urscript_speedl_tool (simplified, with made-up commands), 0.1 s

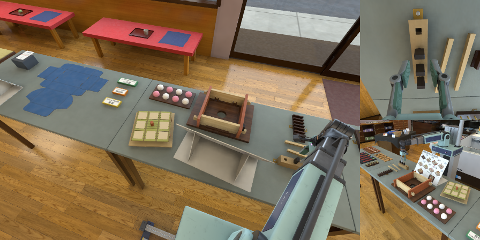R 600 777 371, 0 100 1, 32 -1 95, 38. Base. Camera 886, 0 79 61, 100 0 0

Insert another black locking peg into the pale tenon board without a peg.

speedl(in_tool([-0.003, -0.005, 0.065, 0.00, 0.00, 0.00]), a=5)
rq_move(154)
set_base([0.000, 0.000, 0.00])
